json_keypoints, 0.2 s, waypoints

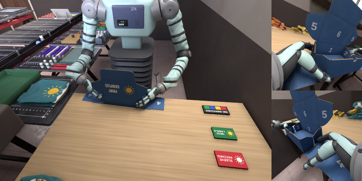R 402 -119 22, -28 73 -62, 94 35 0, 81, tips 13 -11 103, 16 89 104, 3 90 105. L 442 93 24, 1 -91 -42, -99 5 -12, 81, tips 13 18 99, 18 -98 99, 4 -95 103. Base. Camera 1010 165 562, -76 -11 -64, -12 99 -3
{"right": {"points": [435.5, -206.9, 96.6, 355.1, -136.5, 22.3, 449.3, -101.0, 22.2], "thumb": [12.9, -10.5, 103.2], "index": [16.4, 89.0, 104.2], "middle": [3.4, 89.7, 105.3]}, "left": {"points": [440.8, 202.1, 73.8, 391.9, 95.3, 17.8, 491.7, 90.8, 29.6], "thumb": [13.2, 17.6, 99.2], "index": [18.3, -97.9, 98.8], "middle": [4.2, -94.7, 102.6]}, "base": [0.0, 0.0, 0.000]}

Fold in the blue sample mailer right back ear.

{"right": {"points": [435.8, -216.1, 95.9, 354.6, -146.5, 21.7, 448.4, -110.1, 21.5], "thumb": [13.1, -10.5, 103.5], "index": [19.2, 85.9, 105.0], "middle": [3.3, 89.9, 105.3]}, "left": {"points": [440.7, 201.3, 71.6, 392.2, 94.2, 15.8, 492.1, 90.2, 27.6], "thumb": [11.9, 8.0, 102.2], "index": [17.4, -94.0, 100.1], "middle": [2.7, -86.8, 103.9]}, "base": [0.1, 0.1, 0.000]}
